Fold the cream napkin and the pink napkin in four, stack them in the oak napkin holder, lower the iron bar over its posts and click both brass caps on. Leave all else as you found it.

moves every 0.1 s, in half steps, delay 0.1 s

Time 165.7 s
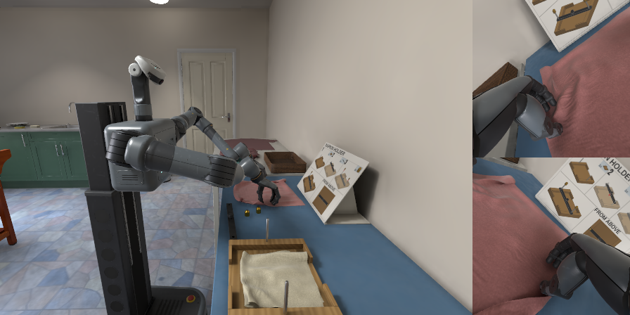C514 R539619508501600500597499524034t516518623i525569625m506569624r486566621e490551416 L534619583501600500402501483033t516482624i525432625m506433625r486433621e437522599

Ri500495500m500496500r501494500 Li499505500m500505500r500505500
Ri500495500m500496501r501494500 Lt501493500i499505500m500505500r500505500
Ri500495500m500496501r501494499 Lt501492500i499506500m500505500r500505500
Ri500495500m500495500r501494499 Lt501491500i499506500m500505500r500505500
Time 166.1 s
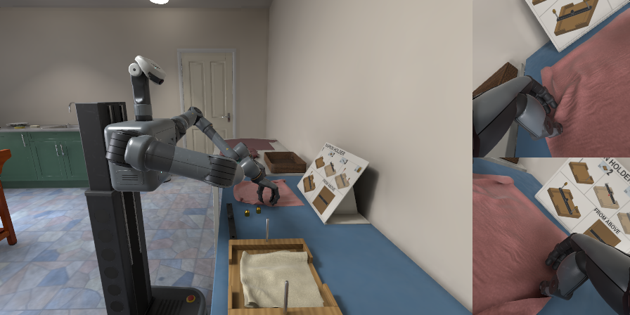C514 R539619508501600500597499523030t517517623i525563625m506564625r486559621e490551416 L534619583501600500402501483027t516482624i525438625m506439625r486439621e437522599

Ri500495500m500495500r501494500 Lt501490500i499506500m500505500r500505500
Ri499495500m500495500 Lt501489499i499506500m500505500r500505500
Ri499494500m500495500r500495500 Lt501488499i499507500m500505500r500505500
Ri499494500m500495500r500495500 Lt501487499i499507499m500505500r500505500
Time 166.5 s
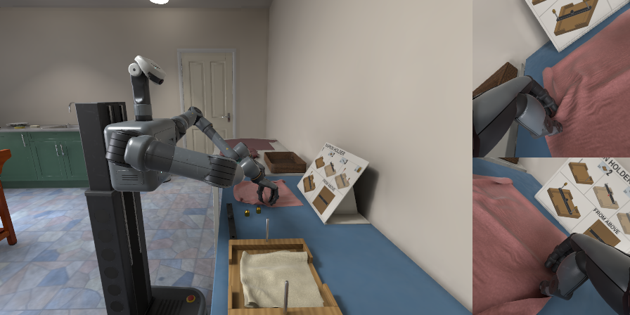C514 R539619508502600501597498523025t517517623i524558625m506558625r487552621e489551416 L534619583500600500402500483019t516480625i524445625m506445625r487445621e437522599

Ri499494500m500495500 Lt501489499i499507498m500505500r500505500
R500514500i499493499m500495500 Lt501489499m500506500r500505500
Ri499493499m500495500 Lt501488499
Rm500495500 Lt501487499
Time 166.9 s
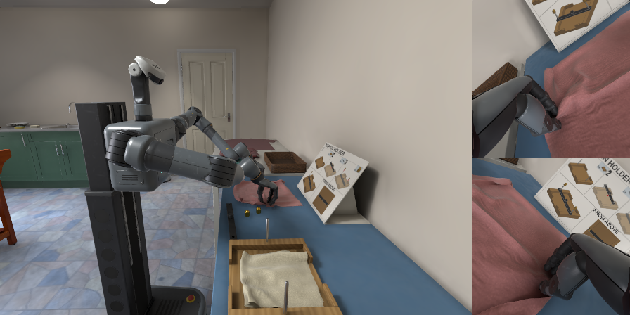C514 R539619508502600501597498523018t517517623i524551625m506552625r487548621e489551416 L534619583501600500402501483007t516475625i524452624m506451625r487451621e437522599

Rt500512499i500496498m500498499 Lt501486498r500501500
Rt501525496i499490496m500495498 Lt501485498
Rt503536490i499486493m500493496 Lt501486498
Rt504532489i499487493m500491496 Lt501487499i500498501
